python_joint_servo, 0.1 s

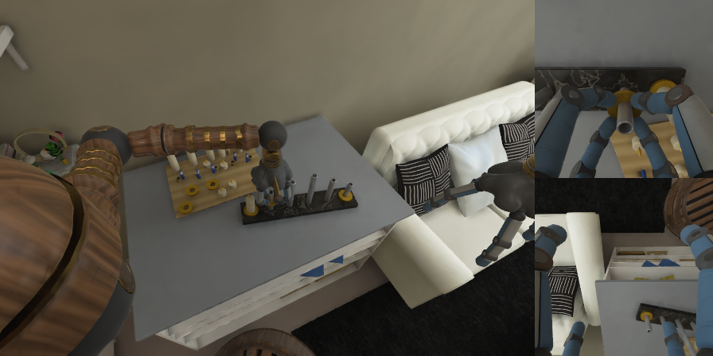R joints 68 98 -93 120 95 -83 -38, 584 -340 279, 2 -1 -100, 0 100 -1, 195, tips 0 -110 179, 109 0 179, 0 109 179, -109 0 179. L joints 54 72 -100 116 69 -90 51, 581 206 94, 0 0 -100, -97 22 0, 35, tips 0 27 177, 28 0 177, 0 -27 176, -29 1 177. Torso joints 386. Base. Head 22 50. Camera 108 28 806, 59 24 -77, 37 -93 0
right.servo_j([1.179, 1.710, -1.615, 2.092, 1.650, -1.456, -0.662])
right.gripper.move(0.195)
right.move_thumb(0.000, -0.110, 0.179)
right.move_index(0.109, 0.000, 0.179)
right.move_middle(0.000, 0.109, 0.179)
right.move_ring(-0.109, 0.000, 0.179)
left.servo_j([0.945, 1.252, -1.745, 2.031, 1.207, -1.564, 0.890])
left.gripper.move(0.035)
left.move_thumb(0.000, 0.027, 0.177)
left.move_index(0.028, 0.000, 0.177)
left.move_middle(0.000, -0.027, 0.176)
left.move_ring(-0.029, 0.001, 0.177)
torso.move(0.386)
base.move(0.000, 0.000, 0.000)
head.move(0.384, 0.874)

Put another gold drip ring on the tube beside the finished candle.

left.servo_j([0.948, 1.219, -1.793, 2.001, 1.155, -1.526, 0.875])
left.gripper.move(0.020)
left.move_thumb(0.000, 0.022, 0.174)
left.move_index(0.016, 0.000, 0.171)
left.move_middle(0.000, -0.018, 0.171)
left.move_ring(-0.017, 0.000, 0.172)
